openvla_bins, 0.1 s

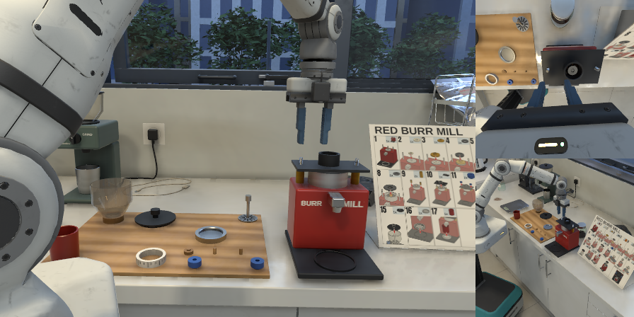R 155 -43 716, -2 98 22, 100 1 5, 38. Base. Camera 1158, 2 -98 -21

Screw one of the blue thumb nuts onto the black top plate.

115 133 123 129 113 124 88 128 128 128
